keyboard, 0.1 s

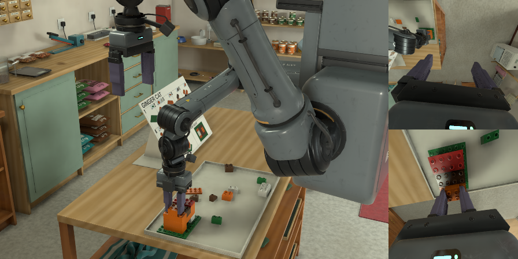R -56 742 1178, 0 100 0, 91 0 -40, 30. L -136 299 991, 0 100 0, -53 0 -85, 94. Base. Camera 831, 0 38 92, 100 0 0

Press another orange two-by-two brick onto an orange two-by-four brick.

R> z15
